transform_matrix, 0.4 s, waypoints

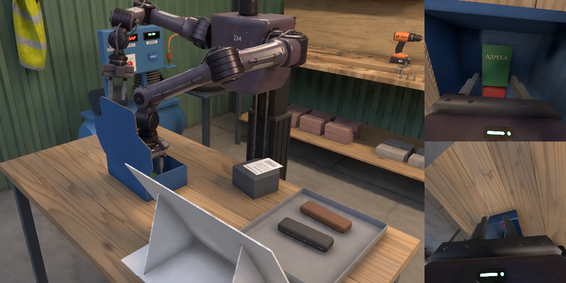R 476 -273 239, 20 10 -98, -94 29 -16, 35. L 514 -6 22, 0 0 -100, 100 0 0, 70. Base. Camera 1102 981 666, -61 -68 -41, -75 66 1
right matrix: -0.265 -0.944 0.195 0.476 -0.953 0.287 0.098 -0.273 -0.149 -0.160 -0.976 0.239; gripper: 0.035
left matrix: -0.003 1.000 0.003 0.514 1.000 0.003 0.004 -0.006 0.004 0.003 -1.000 0.022; gripper: 0.070
base: 0.000 0.000 0.000

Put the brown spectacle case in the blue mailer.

right matrix: -0.265 -0.944 0.196 0.476 -0.953 0.287 0.098 -0.273 -0.148 -0.160 -0.976 0.240
left matrix: 0.005 1.000 0.004 0.513 1.000 -0.005 0.004 0.005 0.004 0.004 -1.000 0.108
